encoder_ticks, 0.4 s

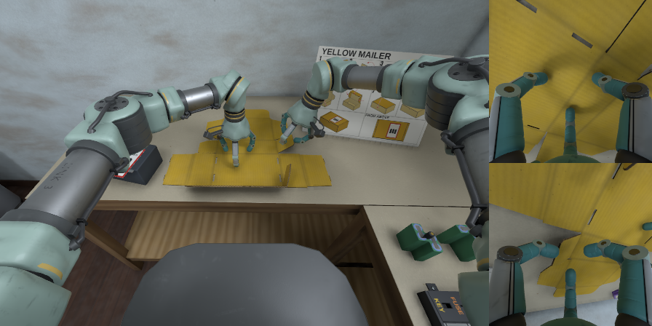R joints 101 24 -121 64 -74 71 107, 629 -149 51, 4 28 -96, 15 95 29, 42, tips 0 -27 132, 26 15 133, -26 15 133. L joints 86 7 -93 60 -123 102 80, 595 27 17, -1 -1 -100, 52 86 -1, 78, tips 0 46 146, 41 -25 147, -41 -24 147. Torso joints 283. Base. Head 0 48. Camera 100 -1 516, 67 0 -74, 0 -100 0
3195,2319,671,2775,1205,2860,3265,42,0,-27,132,26,15,133,-26,15,133,3026,2131,987,2734,653,3206,2961,78,0,46,146,41,-25,147,-41,-24,147,283,0,0,2048,2049,2595

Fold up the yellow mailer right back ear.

3159,2335,654,2756,1224,2827,3227,44,0,-30,133,26,15,133,-26,15,133,3006,2129,983,2733,639,3187,2985,81,0,48,147,37,-34,148,-44,-20,148,283,0,0,2048,2047,2594
